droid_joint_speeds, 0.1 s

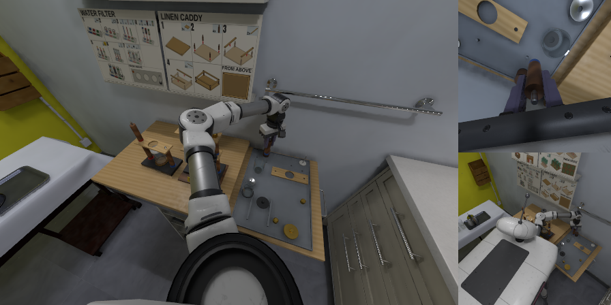R joints -25 98 99 81 81 82 99, 815 -153 142, 0 -1 -100, -45 89 -1, 24. Torso joints 681. Base. Head 4 47. Camera 250 5 672, 68 5 -73, 7 -100 0

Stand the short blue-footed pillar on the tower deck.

[-0.64, 0.36, -0.23, 0.74, -0.31, 0.10, -1.34, 0.82, 0.000, 0.000, 0.000, 0.00, 0.00, 0.00]
